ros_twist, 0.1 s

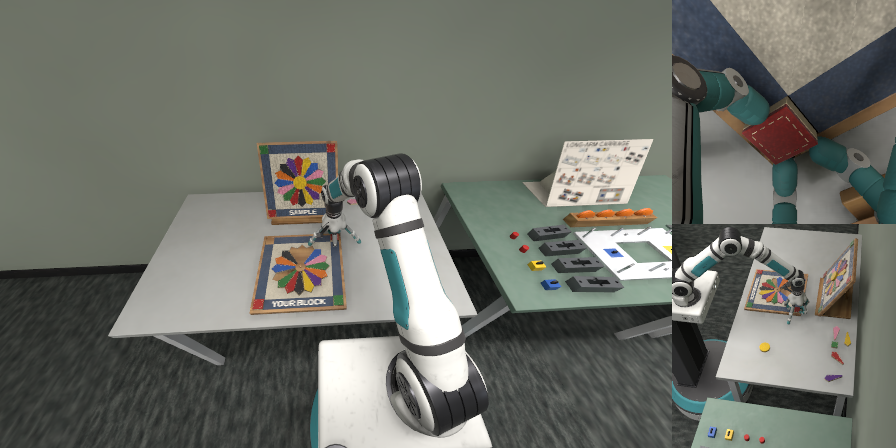R 621 156 19, -1 -1 -100, 100 -1 -1, 38, tips 0 -29 133, 105 -34 136, 15 21 133, -15 21 133, -103 -33 137. Base. Camera 21 183 797, 66 -4 -75, -5 -100 0

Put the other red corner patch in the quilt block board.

twist: {linear: {x: 0.000, y: 0.000, z: 0.000}, angular: {x: 0.00, y: 0.00, z: 0.00}}
gripper: {position: 0.040}
thumb: {thumb_x: 0.000, thumb_y: -0.010, thumb_z: 0.003}
index: {index_x: 0.000, index_y: 0.000, index_z: 0.000}
middle: {middle_x: 0.000, middle_y: 0.000, middle_z: 0.000}
ring: {ring_x: 0.000, ring_y: 0.000, ring_z: 0.000}
little: {little_x: 0.000, little_y: 0.000, little_z: 0.000}
cmd_vel: {linear: {x: 0.000, y: 0.000}, angular: {z: 0.00}}
